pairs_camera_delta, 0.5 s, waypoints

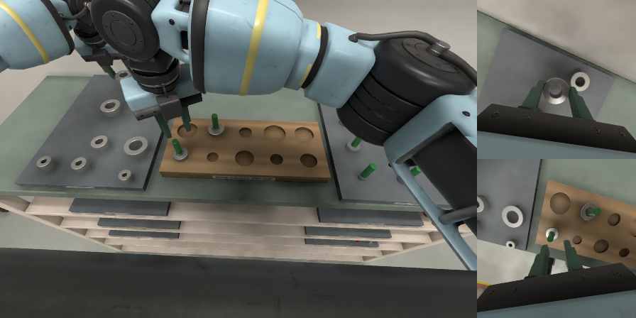R -125 -63 415, -5 48 87, 90 -36 25, 30. L -345 -256 605, -4 29 96, 99 -11 8, 48. Base. Head 3 56. Camera 437, 0 -56 -83

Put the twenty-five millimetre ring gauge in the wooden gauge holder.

R: position x=+179 y=+18 z=-11 rotation rx=-1.8 ry=+6.8 rz=+9.4 | L: position x=+185 y=+54 z=-41 rotation rx=+0.5 ry=+9.0 rz=+12.7 grip=-10 | base forward=+0 left=+0 turn_left=+0.0
